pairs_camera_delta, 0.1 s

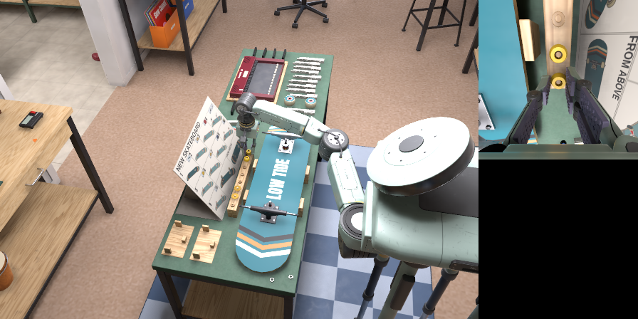R 40 -41 1793, 6 69 72, -97 -14 21, 22. Base. Camera 1346, -7 -69 -72

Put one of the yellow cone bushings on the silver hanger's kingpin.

position x=+6 y=-17 z=-16 rotation rx=+0.0 ry=+0.0 rz=+0.1 grip=-10 | base forward=+0 left=+0 turn_left=+0.0
